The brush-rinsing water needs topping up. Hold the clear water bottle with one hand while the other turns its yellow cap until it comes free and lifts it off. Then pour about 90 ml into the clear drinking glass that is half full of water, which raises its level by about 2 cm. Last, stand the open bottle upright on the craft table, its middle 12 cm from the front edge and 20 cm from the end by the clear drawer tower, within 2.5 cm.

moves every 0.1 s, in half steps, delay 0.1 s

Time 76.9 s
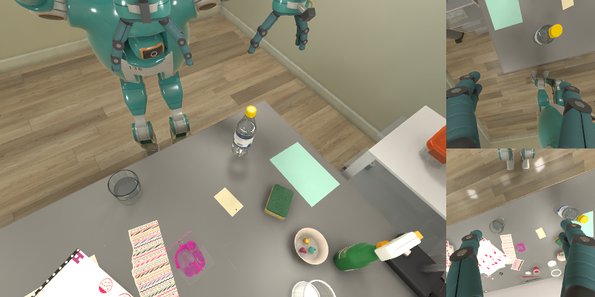C555 R469576357501600500594499533126t500425646i512574647m488574647e398537371 L543588397500600500405500468126t500575645i512426647m488426647e562554465

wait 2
Le504510495
Le507518490
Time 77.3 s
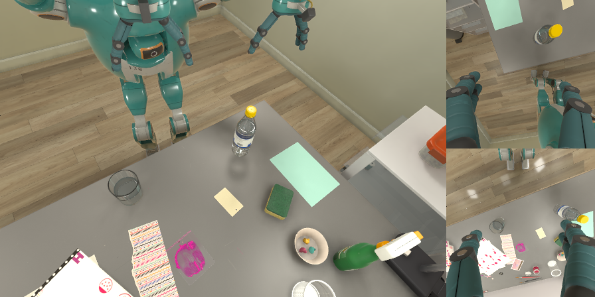C555 R469576357501600500594499533126t500425646i512574647m488574647e398537371 L543587397500600500405500468126t500575645i512426647m488426647e562555464

hold
Le506514492
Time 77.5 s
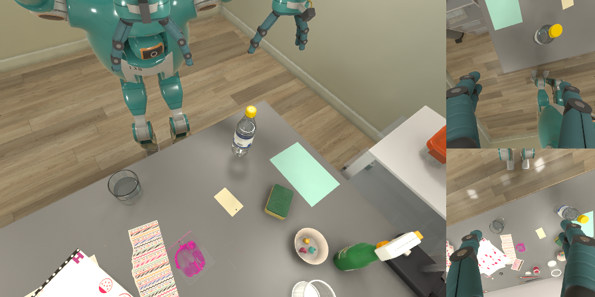C555 R469576357501600500594499533126t500425646i512574647m488574647e398537371 L543588397500600500405500468126t500575645i512426647m488426647e563556463

Le507518490
Le507520490
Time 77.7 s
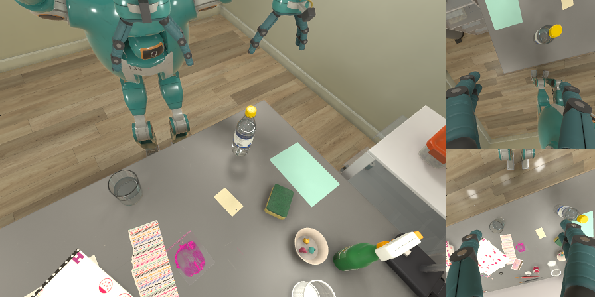C555 R469576357501600500594499533126t500425646i512574647m488574647e398536371 L543588397500600500405500468126t500575645i512426647m488426647e563558462

hold
Le506518489
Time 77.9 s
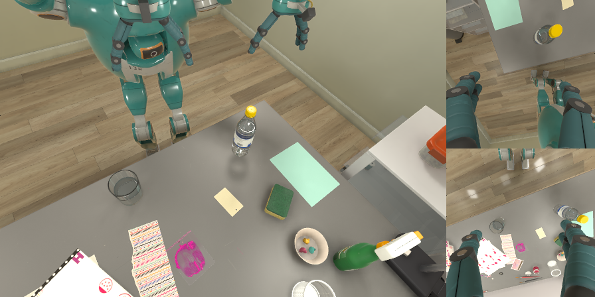C555 R469576357501600500594499533126t500425646i512574647m488574647e398537371 L543588397500600500405500468126t500575645i512426647m488426647e564560462

L500498500
R500500500500502500500t500507500i500493500m500493500 L501506498t500492500i500508500m500508500e506518489
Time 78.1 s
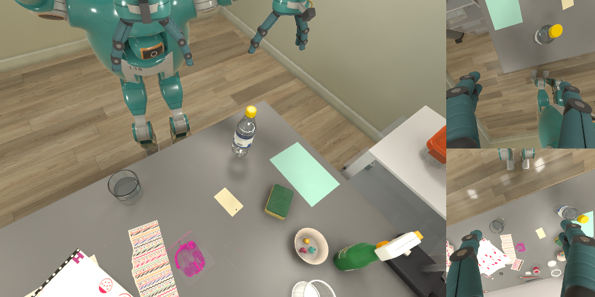C555 R469576357501600500594499533126t500425646i512574647m488574647e398537371 L543588397500600500405500468126t500575645i512426647m488426647e565562460

R500500500500504500500t500512500i500488500m500488500 L500514497t500488500i500512500m500512500e504512495
R500500500500510500500t500511500i500489500m500489500 L498536493t500489500i500511500m500511500
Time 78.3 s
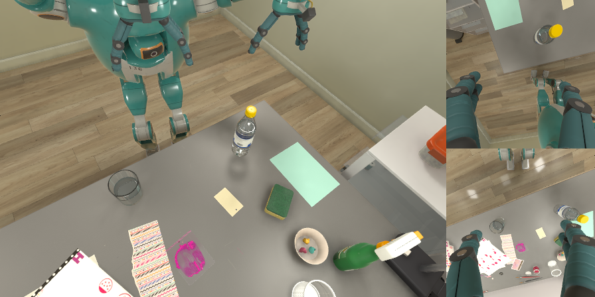C555 R469576357501600500595499532123t500429646i512570647m488570647e398536371 L543588396500600500405500468123t500571646i512431647m488431647e565563460

R500500500500516500500t500509499i500490499m500490499 L496558489t500491500i500510500m500510500
R500500500500522500500t500507500i500489500m500489500 L495580484t500494500i500504500m500504500
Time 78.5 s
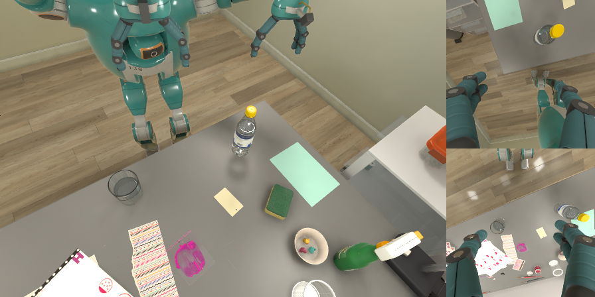C555 R469576357501600500596499528108t500437646i512562647m488562647e398536371 L543593395500600500405500468108t500563646i512438647m488438647e566565460

R500500500500530500500t500506500i500489500m500489500 L495594481i500504500m500504500
R500500500500538500500t500506500i500488500m500488500 L493604480t500499501i500504500m500504500
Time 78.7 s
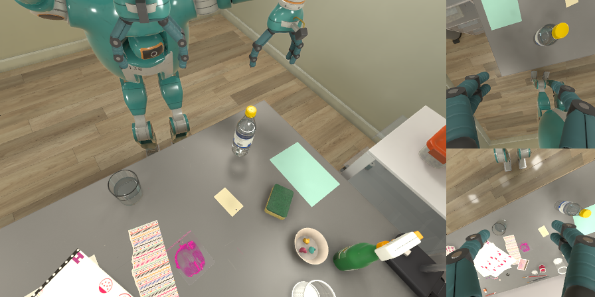C555 R469576357501600500598499519097t500441646i512555647m488555647e398536371 L542602394500600501405500468101t500559646i512441647m488441647e566567461

R500500500500546500500t500507500i500489500m500489500 L494608478t500503500i500501500m500501500
R500500500500550500500t500507500i500489500m500489500e499488512 L495592484492502501500t500499500i500503500m500503500
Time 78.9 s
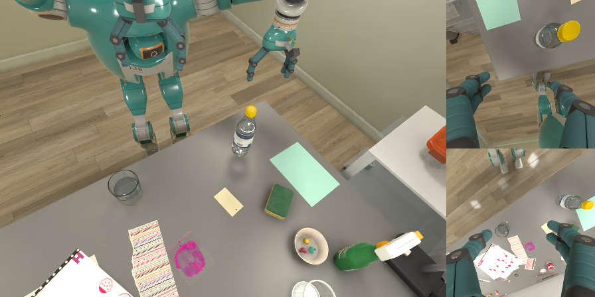C555 R469576357501600500600499503087t500445646i512548647m488548647e397535372 L542614391500600501405500468099t500559646i512443647m488443647e567570460

R500500500500552500500t500508500i500488500m500488500 L498558493477508500500t500486501i500511501m500511501
R499498502500554500500t500508500i500489500m500489500 L498530499466512502500t500498500i500501500m500501500
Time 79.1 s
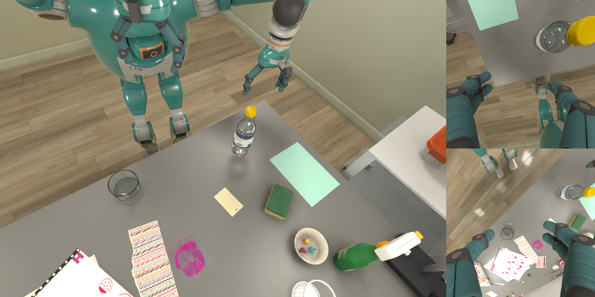C555 R469576357501600500599499484076t500449646i512542647m488542647e397534373 L541624390500600497405499470098t500559646i512444647m488444647e567571464

R499498502500554500500t500509500i500495500m500495500e500502497 L498522499465512503500t500501499i500497500m500497500
R500500500500554500500t500509500i500496500m500496500 L498524499465512503500i500494499m500494499
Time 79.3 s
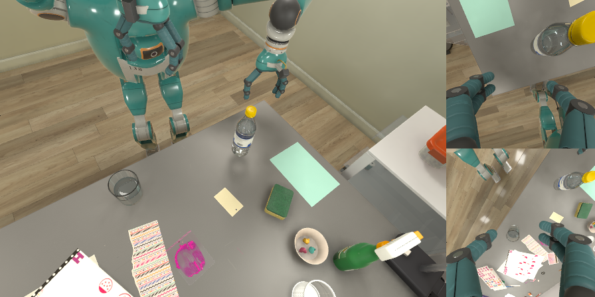C555 R468576357501600500593500464065t500454646i512536647m488536647e397534373 L541626389498599483403494475088t500554647i512448647m488448647e567570471

R500502497500556500500t500509500 L500524500463514502500t500503499
R500500500500556500500t500502499i500496499m500496499 L500524500463514502500
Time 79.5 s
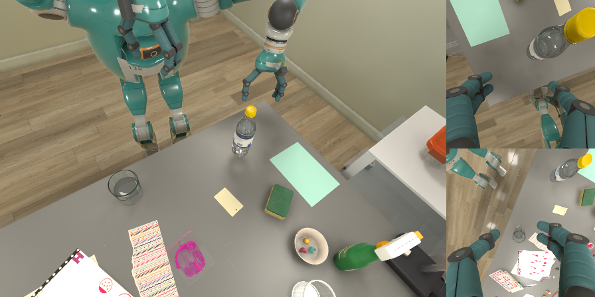C555 R469576357501600501584500446058t500459646i512534647m488534647e397534373 L541629389497596471402491480096t500557646i512444647m488444647e566569479

R502498501500554500500t500510498i500490498m500490498e501502498 L498522499465512503500
R500500500500554500500t500501500i500499500m500499500 L498522499465512503500
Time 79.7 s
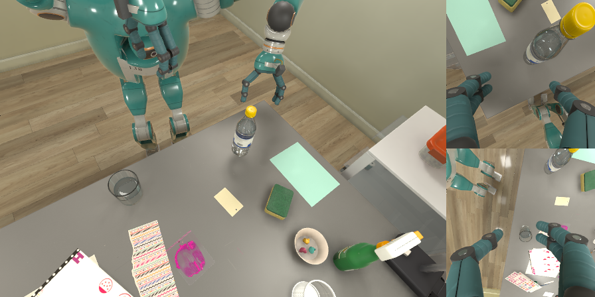C555 R469576357501600500571500430053t500462645i512532646m488532646e398534373 L541631389494591459402488487097t500558646i512443647m488443647e564567486

R500502497500556500500t500510499i500496500m500496500 L500522497463514502500
R500500500500554500500t500500501i500505501m500505501e498502499 L498520499463514502500e485496544
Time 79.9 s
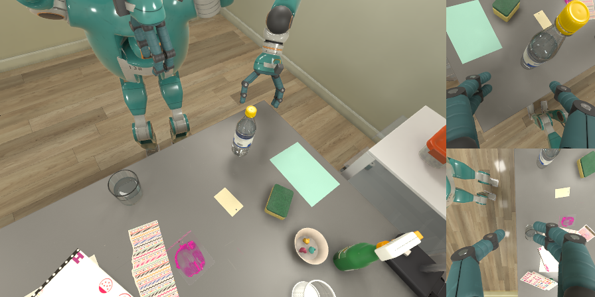C555 R469576357500600501555500416046t500465645i512529646m488529646e397533374 L541634388491584447401486493098t500558646i512443647m488443647e562566491

R500500503500554500500 L497520498465512503500
R500500500500554500500 L498518496465512503500
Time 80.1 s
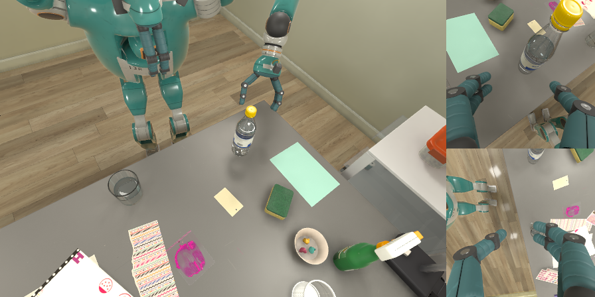C555 R469576357501600501537500407045t500468645i512530646m488530646e397534373 L540636388488577437401484501098t500558646i512443647m488443647e561566495

R500500497500554500500 L500520497463514502500
R500500500500556500500e500504497 L497518498463514502500
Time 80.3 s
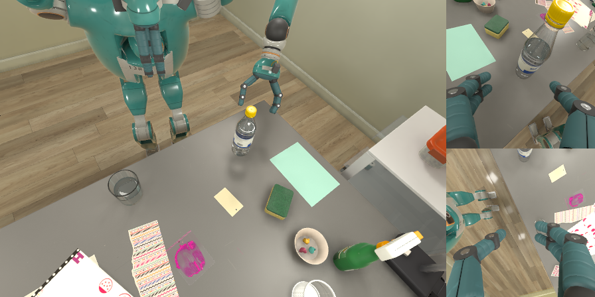C555 R469576357501600501517500401049t500466646i512532647m488532647e397533374 L540638388484568428402484507098t500558646i512443647m488443647e560565497

R502500501500556500500 L500518497463512502500e502494487
R500500500500554500500 L501518496463512502500e508496473
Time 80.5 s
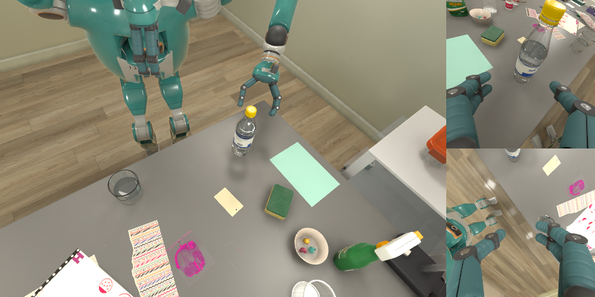C555 R469576357501600501496501400049t500466646i512533647m488533647e398534373 L540639388479557421402485514098t500558646i512443647m488443647e560565496

R500500500500554500500e500500500 L498518496465514503500
R500500500500554500500e500508493 L496516495465514503500
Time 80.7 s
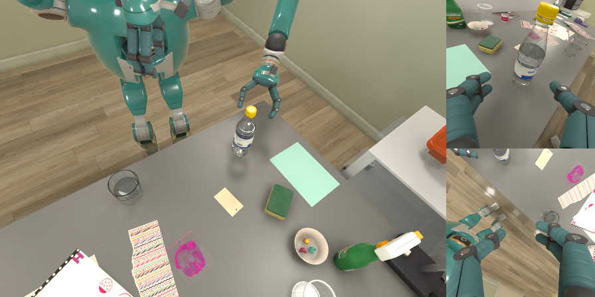C555 R469576357501600500476501403049t500466646i512533647m488533647e397533374 L540641387475546415403487521098t500558646i512443647m488443647e562566492

R501500498500554500500 L498516496463512502500
R500500500500548500500 L498516496463512502500
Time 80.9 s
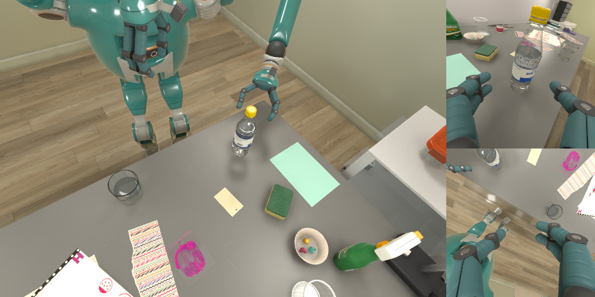C555 R469576357501600501457501410049t500466646i512533647m488533647e398534373 L539643387470534411405489528098t500558646i512443647m488443647e564569489

R499500502500542500500 L498514496463512502500
R500500500500536500500e500502497 L498514496466512502500
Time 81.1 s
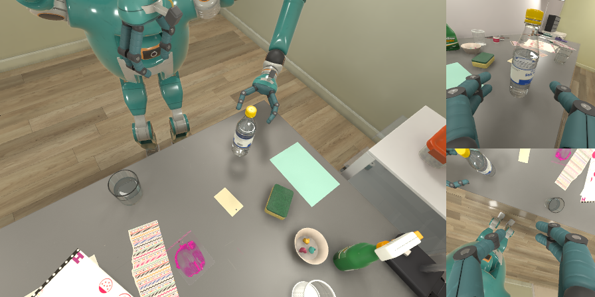C555 R469576357501600500442501419049t500466646i512533647m488533647e397533374 L539644386466522409406493534098t500558646i512443647m488443647e567574484

R501500498500528500500 L498512496470512503500
R501502498500520500500 L498508496476508502500
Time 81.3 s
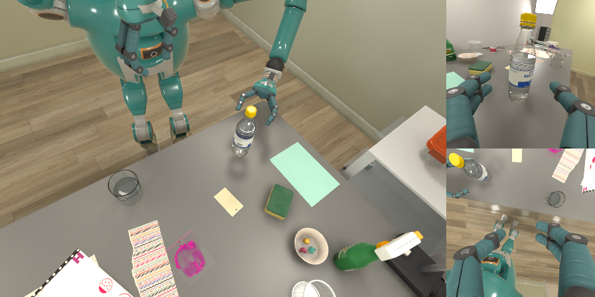C555 R469576357501600500432501427049t500466646i512533647m488533647e397534373 L538646386461510408408496539098t500558646i512443647m488443647e568578480

R499500502500514500500 L498506499483506502500
R499498502500508500500 L498504499492504501500
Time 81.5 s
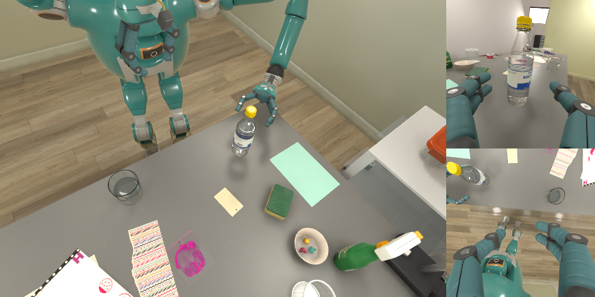C555 R469576357501600500427501432049t500466646i512533647m488533647e397533374 L538646386458502409409499542098t500558646i512443647m488443647e569582477

L498502499
hold
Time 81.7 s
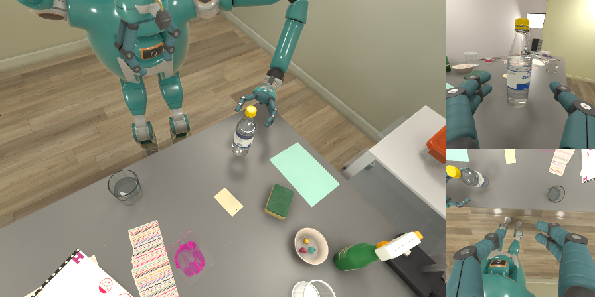C555 R469576357501600500425501433049t500466646i512533647m488533647e397533374 L538647386457500410410500543098t500558646i512443647m488443647e569582477

hold
L499502492
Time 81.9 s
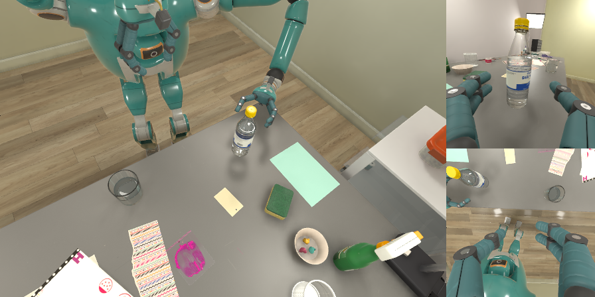C555 R469576357501600500425501433049t500466646i512533647m488533647e397533374 L538647386457500410410500543098t500558646i512443647m488443647e569582477

L495506481
L488512463
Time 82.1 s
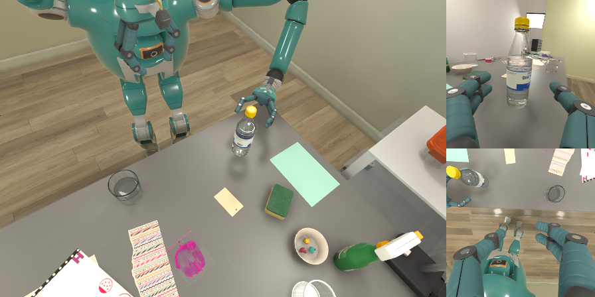C555 R469576357501600500426501433049t500466646i512533647m488533647e397533374 L537647384457500410410500543098t500558646i512443647m488443647e570583476

L480514447t500493500i500504500m500504500
L478512440i500505500m500505500
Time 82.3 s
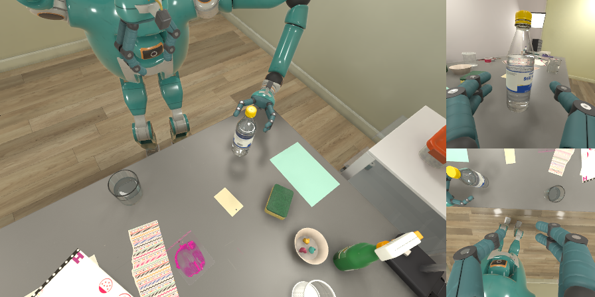C555 R469576357501600500426501433049t500466646i512533647m488533647e397533374 L535649378457500410410500543096t500557646i512444646m488444646e570587472

L478508443i500505500m500505500
L481502455t500498500i500505500m500505500
